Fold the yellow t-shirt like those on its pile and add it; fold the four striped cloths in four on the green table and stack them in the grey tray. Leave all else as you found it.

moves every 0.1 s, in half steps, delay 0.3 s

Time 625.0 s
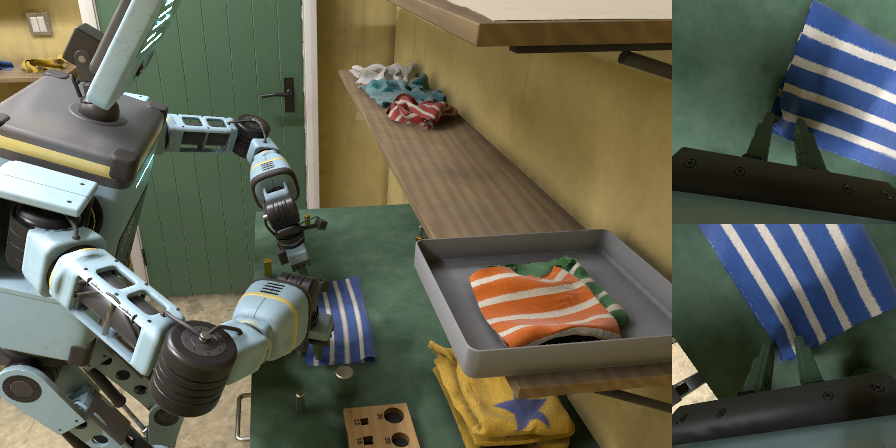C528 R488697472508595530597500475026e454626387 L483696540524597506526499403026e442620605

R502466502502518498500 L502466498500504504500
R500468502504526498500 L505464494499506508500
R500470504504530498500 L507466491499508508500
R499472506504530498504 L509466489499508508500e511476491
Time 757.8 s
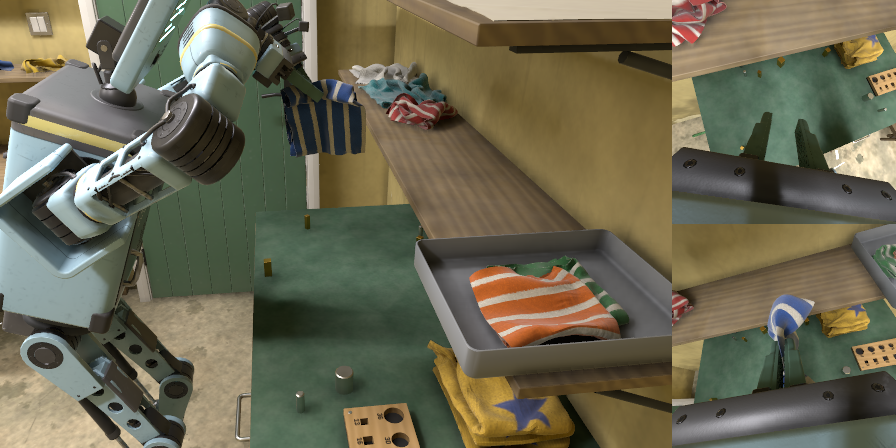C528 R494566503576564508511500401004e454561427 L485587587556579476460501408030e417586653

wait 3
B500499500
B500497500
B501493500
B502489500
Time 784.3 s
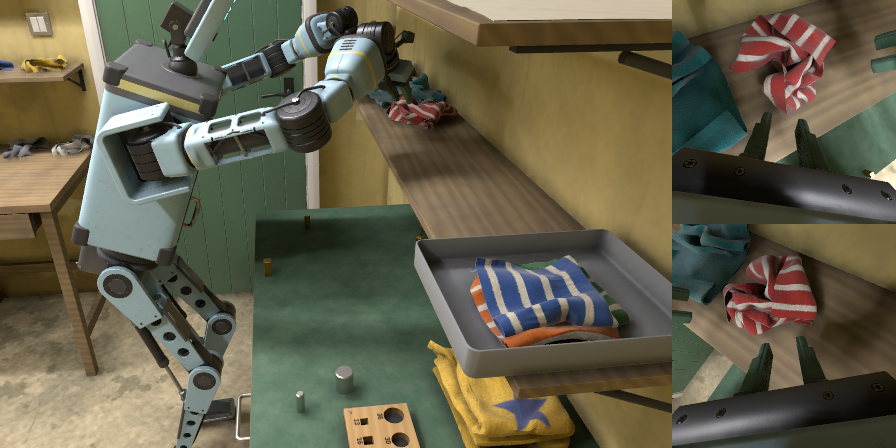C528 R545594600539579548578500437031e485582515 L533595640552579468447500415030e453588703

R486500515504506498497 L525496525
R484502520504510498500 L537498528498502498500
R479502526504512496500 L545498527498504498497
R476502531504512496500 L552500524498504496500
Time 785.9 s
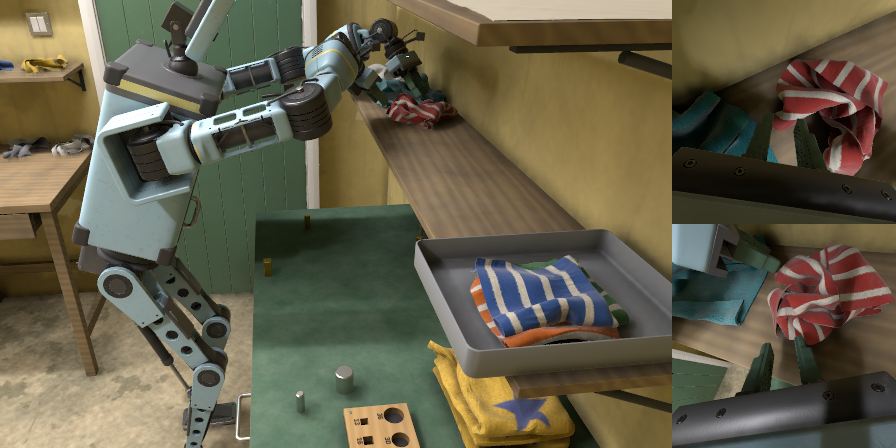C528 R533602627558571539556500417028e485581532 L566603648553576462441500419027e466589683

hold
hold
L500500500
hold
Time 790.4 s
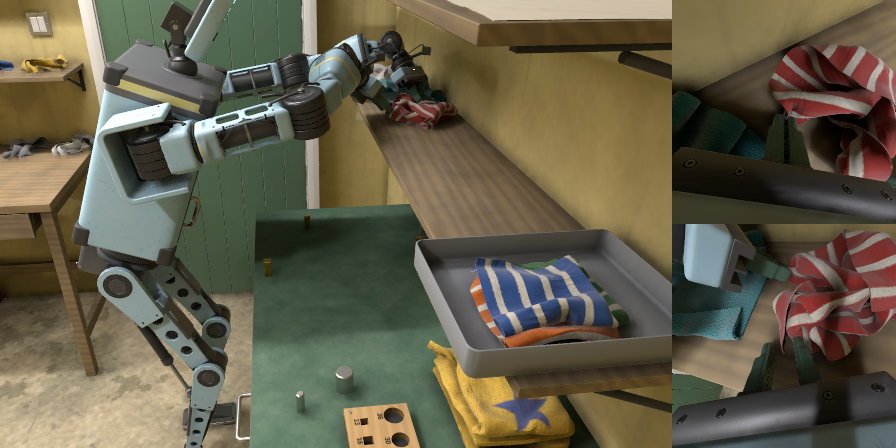C528 R538610635561571536551500414025e485585542 L568612647545574450434490426003e469593676

hold
L500506498
hold
R502500500
hold
L500508498
hold
hold
hold
hold
L500506498
hold
hold
hold
hold
L500508498
hold
hold
hold
hold
hold
L500506498
hold
hold
hold
hold
hold
L500508498
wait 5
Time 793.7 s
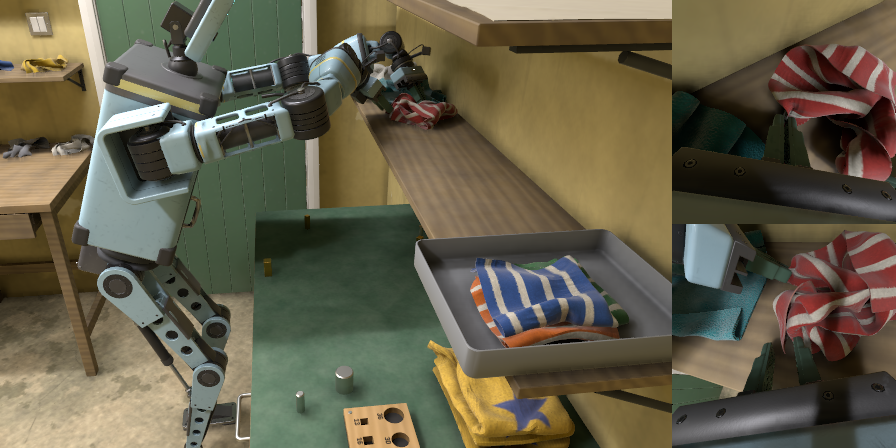C528 R538610635561571536551500414025e485585542 L568612647545574450434490426003e469593677

hold
L500506500
hold
hold
L500508498
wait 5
L500506500
hold
hold
hold
hold
R500500500500500500497
hold
R502502500500500500494 L500506498
R502502500
R502502498500500500493 L500504498
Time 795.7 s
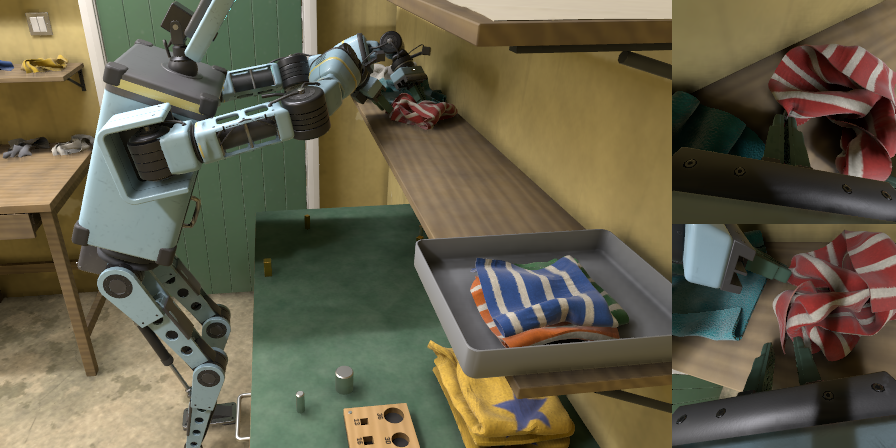C528 R538610635561571536551500414022e485585542 L568612647545574450434490426003e469593676

L500502498
R502500498500500500497 L500500498
R502500498
R500500498500500500504 L500500500
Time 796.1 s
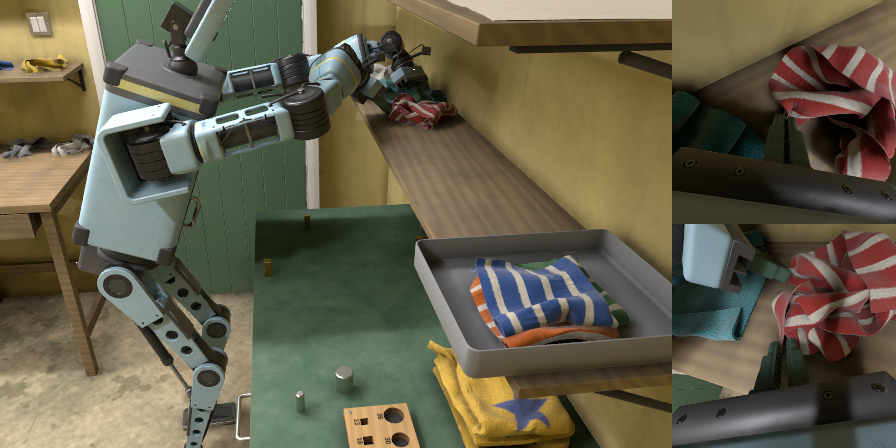C528 R539610635561571536551500414008e485585542 L568612647545574450434490426003e469593676

R500500498
R500500500500500500495 L500498500
hold
R500500500
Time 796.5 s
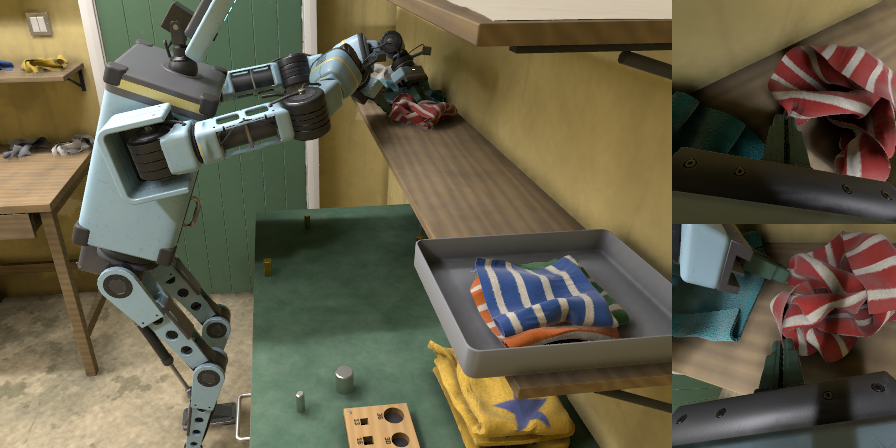C528 R539610634561570536551500414002e485585542 L568611647545574450434490426003e469593676

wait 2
R498496496 L500494500
R495490491500498502500 L500486498500500498500
R493484487500496502500 L500478498502498496500
R492480483500494502500 L498474498502496496500
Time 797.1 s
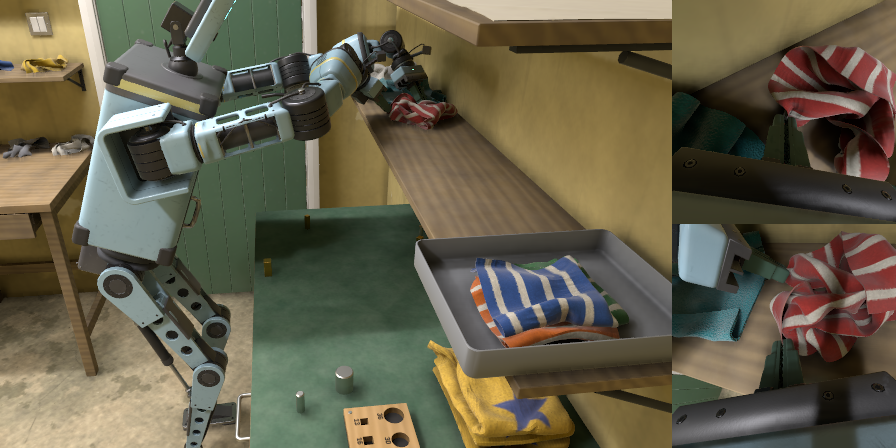C528 R539610634561570536551500414002e485585542 L568611647545574450434490426003e469592676

R489476475500492502500 L496470496504496496500
R488474468498490502500 L493468495504496496500
R488474464498490502500 L487472492502496496500
R490478463498490504500 L481478492502496496500
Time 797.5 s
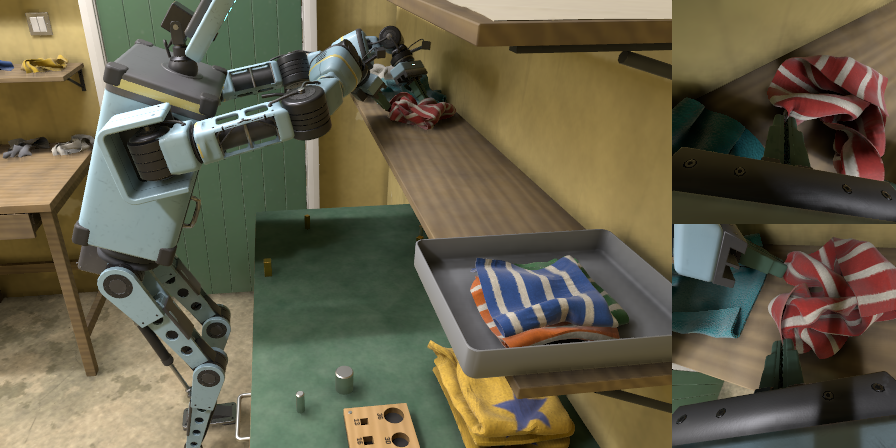C528 R538607632559571537553500415002e485584538 L568607646547574451435492425003e468591677

R492482461498488504500 L475484491502496496500
R493484459500488502500 L471486491500496496500
R493486457500490502500 L465488488500496496500
R493488457498490502500 L461488487500496496500
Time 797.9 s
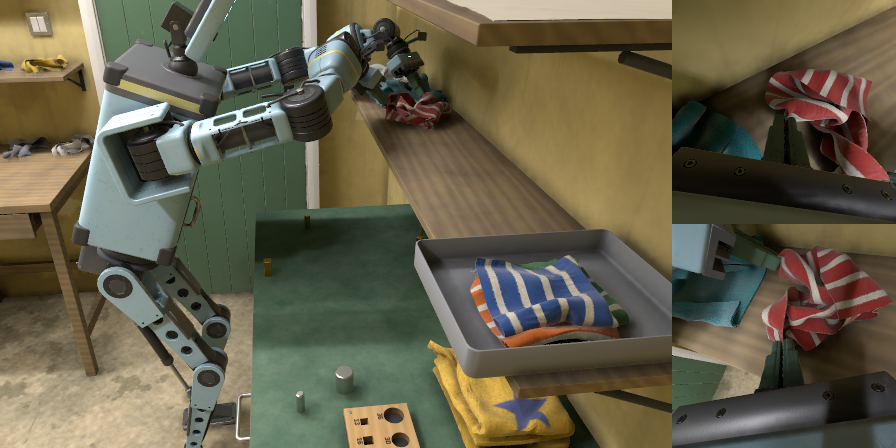C528 R535601624555573541559500419002e485582530 L565601645551574455437496422003e466589682

R493488457498490502500e495494455 L461488489500496498500
R493488457498490502500 L463490490500496498500
R493488457498490502500 L465490488
R491492457498492504500 L465494490502498500500
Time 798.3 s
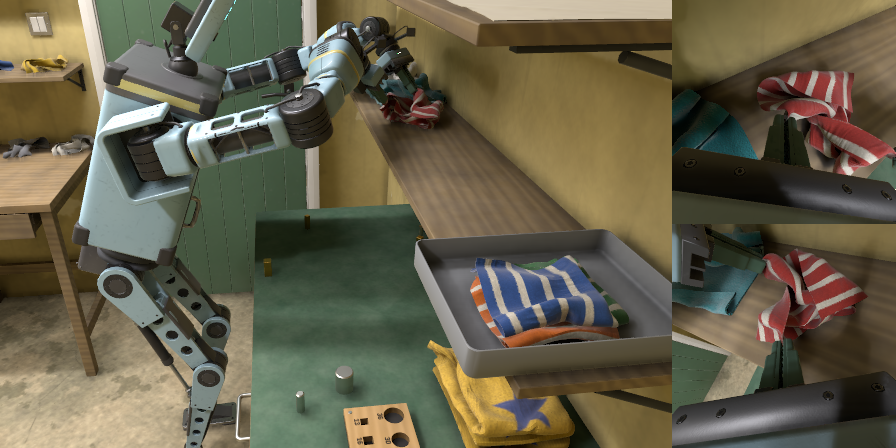C528 R533598615551574544566500425002e486582520 L557598642555572458440499420003e462591691

R491492455498492504500 L463492490502498502500
R491492455498492504500 L463492490
R489492456498494504500 L463494490502498502500
R489492456496494504500 L461494489
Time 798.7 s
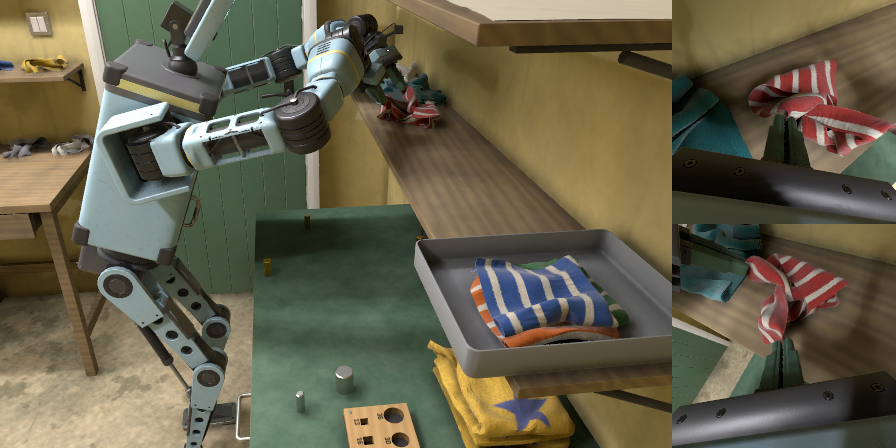C528 R531595605547575547571500429002e484581511 L549596640556572459442500419003e458591697

R487492456496492502500 L461494489500498502500
R487492456498492502500 L459494491500498502500
R487492456498494504500 L457492489502498502500
R485490456496494504500 L457490489504498504500
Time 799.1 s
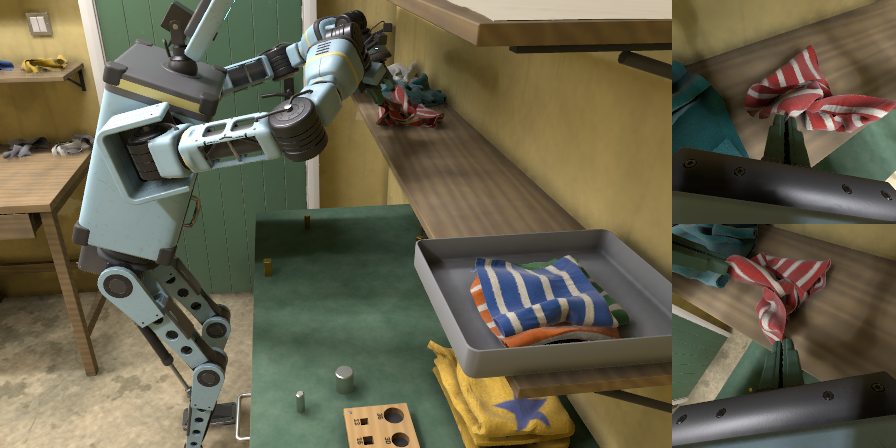C528 R529593595542577547574500433002e482582502 L541594638556573461443500418003e456590700

R485488458 L457488491503496506500
R483490460498496504500 L457488491503496506500
R482488462498496504500 L457488493503496506500
R482488464496496502500 L457486493503494506500
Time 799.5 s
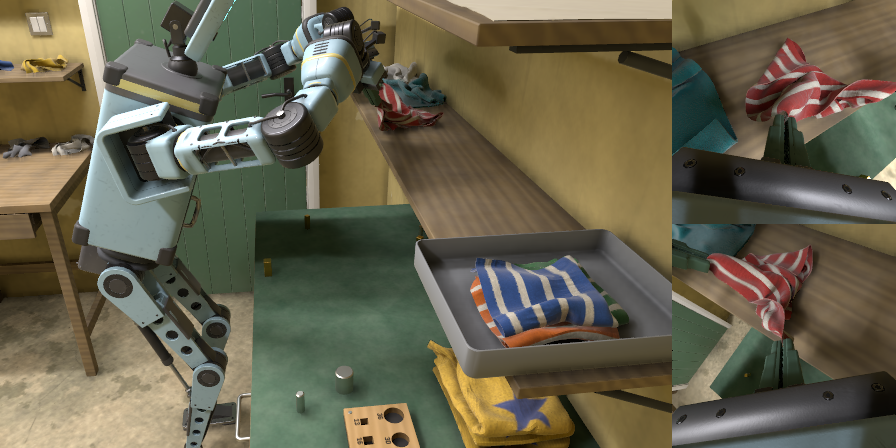C528 R526591586539579548578500437002e480582495 L531592635556574463445500417003e453589703

R482488466496496502500 L457486493503494506500
R482488466 L457486493505496507500
R483490472498498502500 L462486494503496506500
R487492476498498502500 L470488495504496504500
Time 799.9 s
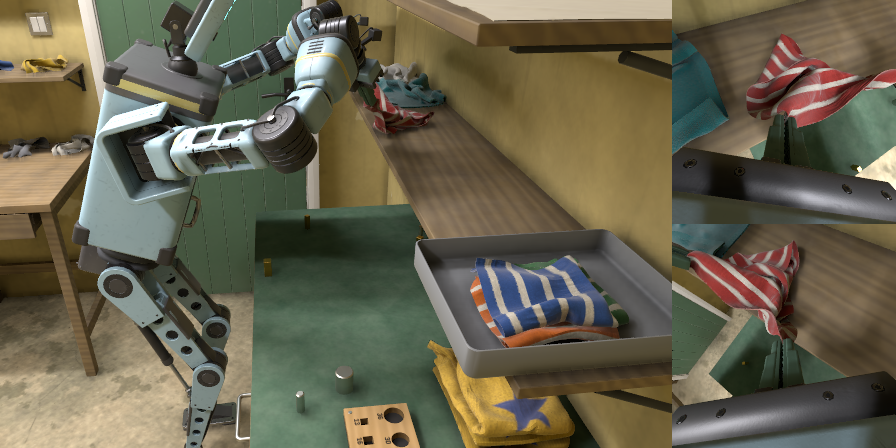C528 R522589577536580547580500440002e477582488 L522590634554578467448500415003e451586704

R490494485498498502500 L478492495502498504500
R493496489 L484494496502498504500
R497498494 L492496499
hold
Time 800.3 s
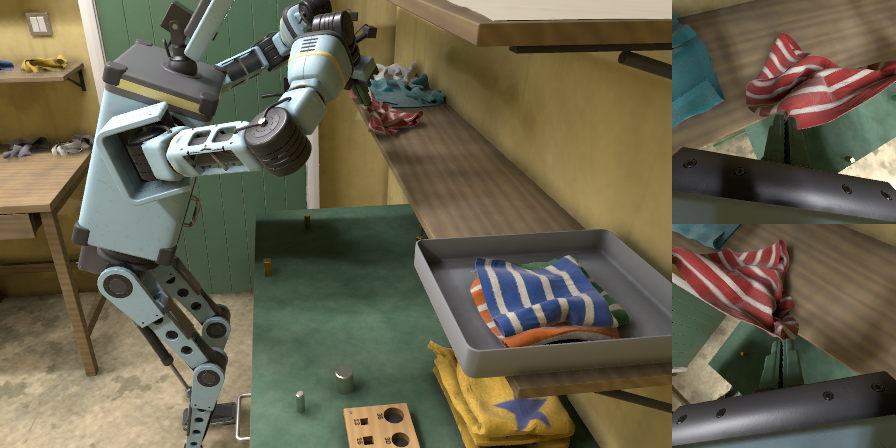C528 R518587571534582547581500441002e475582484 L513587632552581471451500413003e450582704

hold
hold
hold
hold
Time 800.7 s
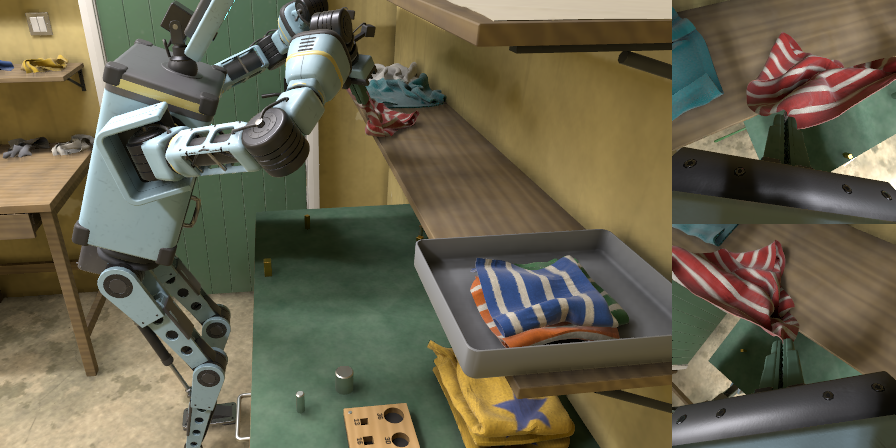C528 R517586569534582546581500441002e474581483 L511586632550582472452500412003e450581704

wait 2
B499498500
B499496500
B498492500
B497488500
B495485500
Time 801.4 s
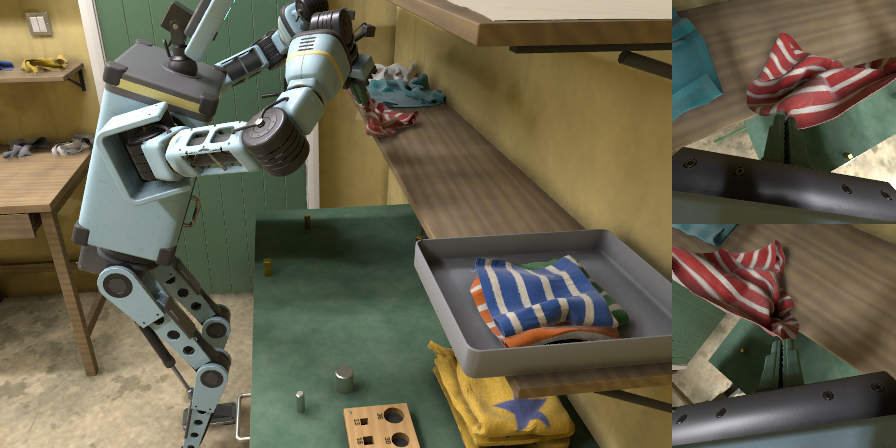C528 R517586569534582546581500441002e474581483 L511586632550582472452500412003e450581704

B494482500
B494479500
B493476500
B493473500
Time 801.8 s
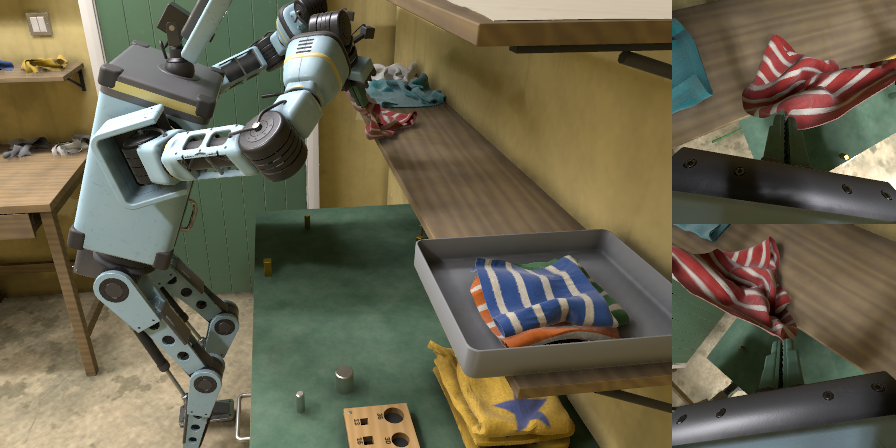C528 R516586563534582546581500441002e473581478 L510586626550582472452500412003e449581699

B492471500
B491469500
B490467500
B490465501
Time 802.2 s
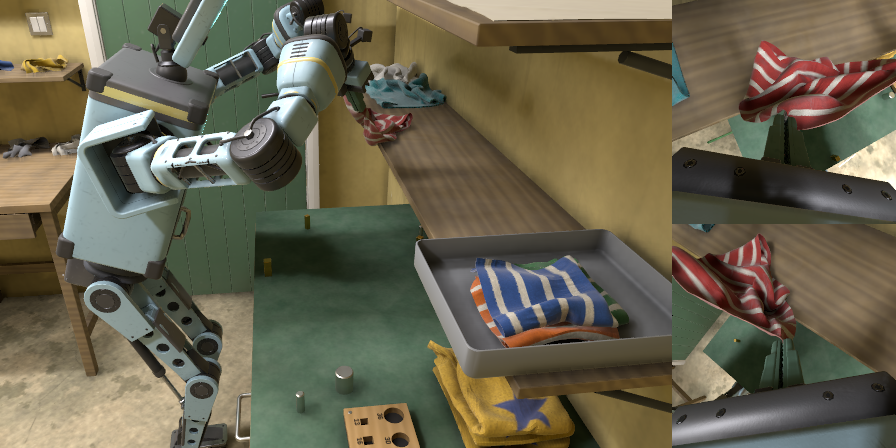C528 R515586552534582546581500441002e471581467 L508586615550582472452500412003e448581688

B490464501
B489463500
B489462500
B489462500
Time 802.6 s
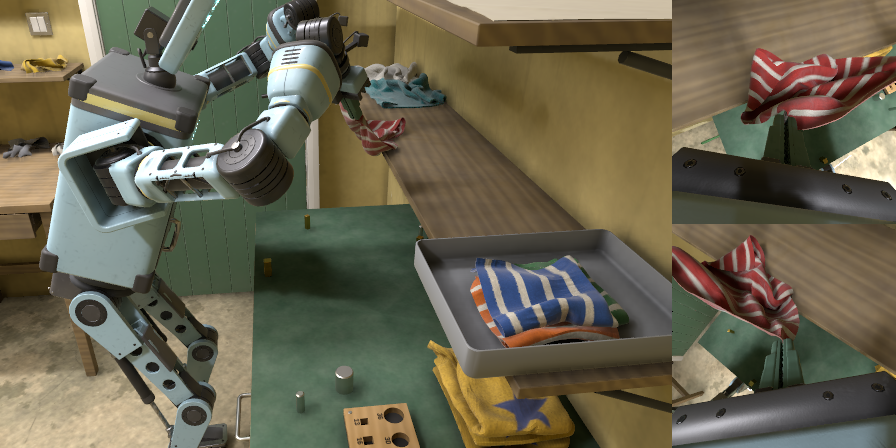C528 R512586537534582546581500441002e469581452 L506586600550582472452500412003e445581673

B489462500
B489462500
B489462500
B489463500
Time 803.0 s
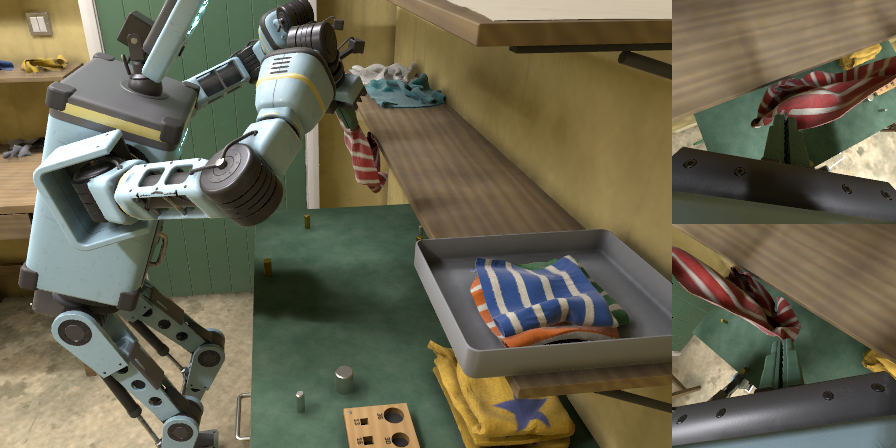C528 R509586519534582546581500441002e466581435 L503586582550582472452500412003e442581656

B490464500
B490465500
B491467500
B491470500
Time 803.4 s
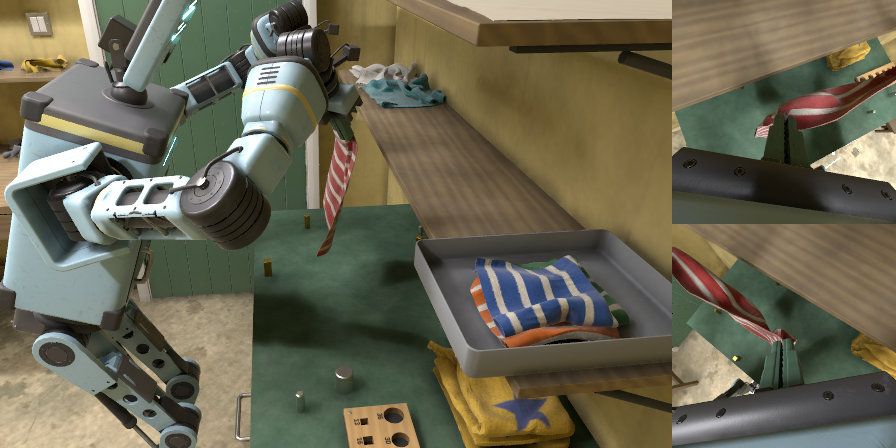C528 R506586502534582546581500441002e463581418 L500586565550582472452500412003e439581639

B492472500
B493474501
B493477501
B494480500
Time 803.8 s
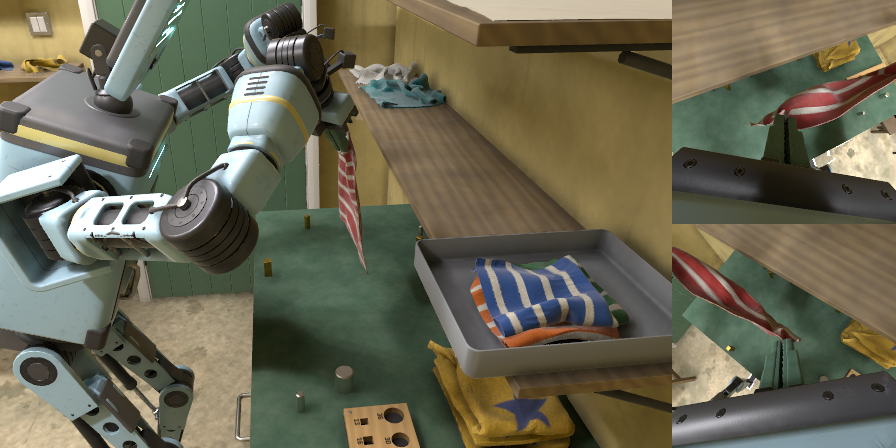C528 R504586487534582546581500441002e461581403 L498586550550582472452500412003e437581624

B495483500
B496486500
B497489500
B498493500
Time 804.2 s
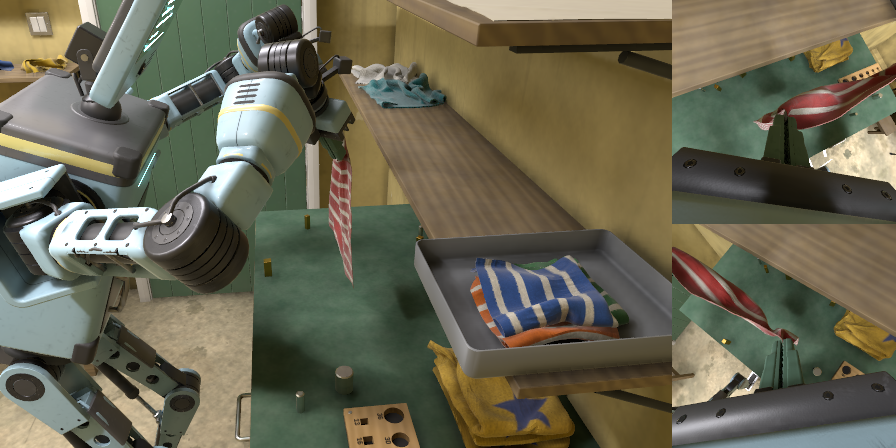C528 R502586478534582546581500441002e459581393 L496586540550582472452500412003e435581614

B499496500
hold
hold
hold
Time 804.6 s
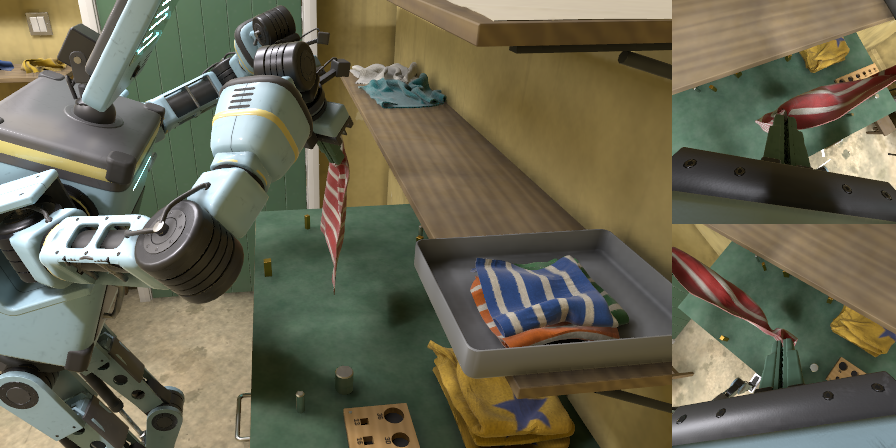C528 R502586473534582546581500441002e458581388 L495586536550582472452500412003e434581609

hold
hold
hold
hold
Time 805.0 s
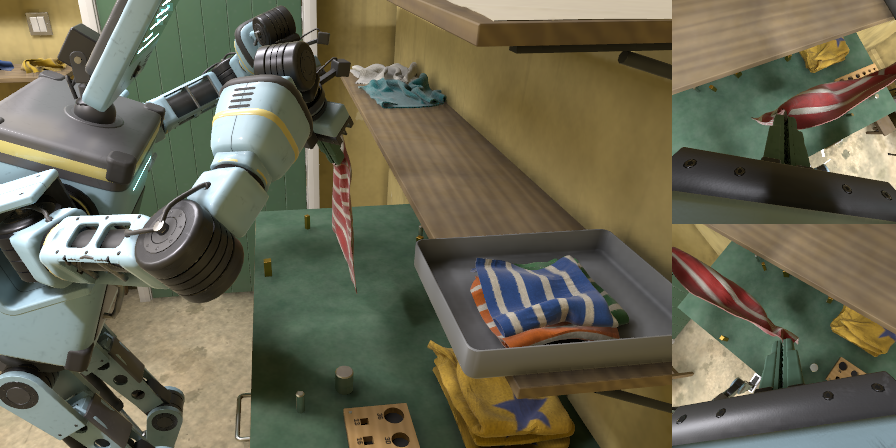C528 R502586473534582546581500441002e458581387 L495586536550582472452500412003e434581608

hold
hold
hold
hold
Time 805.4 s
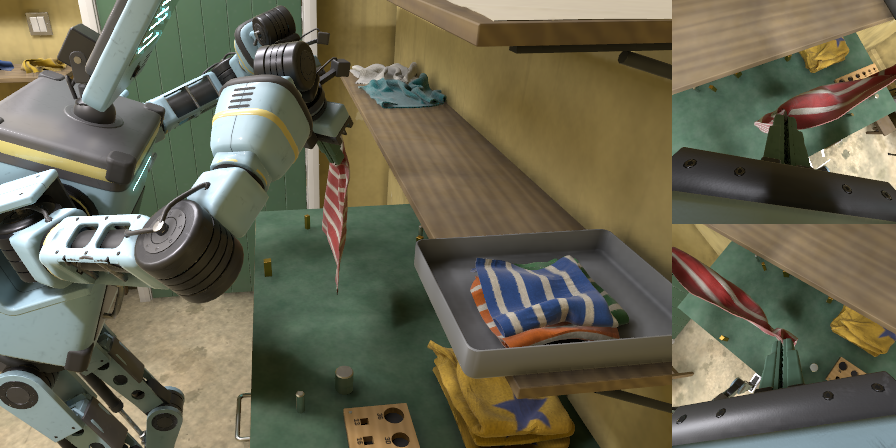C528 R502586473534582546581500441002e458581387 L495586536550582472452500412003e434581608

hold
hold
hold
hold
